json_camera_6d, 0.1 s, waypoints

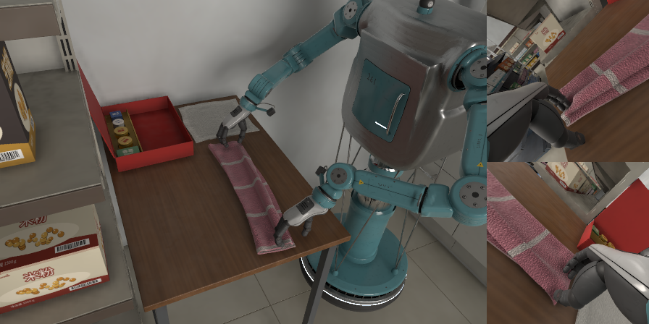R -38 -72 1362, -4 77 64, -91 23 -33, 35, tips 15 21 124, 21 72 125, 4 70 125. L 136 202 1037, -4 78 62, 91 -23 34, 60, tips 15 -12 125, 21 -87 125, 4 -88 124. Base. Camera 827, 4 -77 -63
{"right": {"position": [-0.038, -0.072, 1.362], "rotation": [0.402, 0.597, -0.695, -0.915, 0.226, -0.335], "gripper": 0.035, "thumb": [0.015, 0.021, 0.124], "index": [0.021, 0.072, 0.125], "middle": [0.004, 0.070, 0.125]}, "left": {"position": [0.136, 0.202, 1.037], "rotation": [-0.405, -0.584, 0.704, 0.914, -0.226, 0.338], "gripper": 0.060, "thumb": [0.015, -0.012, 0.125], "index": [0.021, -0.087, 0.125], "middle": [0.004, -0.088, 0.124]}, "base": [0.000, 0.000, 0.000]}

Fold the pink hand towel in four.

{"right": {"position": [-0.038, -0.071, 1.363], "rotation": [0.400, 0.594, -0.698, -0.916, 0.228, -0.331], "gripper": 0.010, "thumb": [0.017, 0.042, 0.120], "index": [0.020, 0.062, 0.123], "middle": [0.004, 0.065, 0.124]}, "left": {"position": [0.136, 0.202, 1.037], "rotation": [-0.399, -0.592, 0.700, 0.916, -0.227, 0.330], "gripper": 0.058, "thumb": [0.015, -0.011, 0.125], "index": [0.021, -0.085, 0.125], "middle": [0.004, -0.084, 0.125]}, "base": [0.000, 0.000, 0.000]}
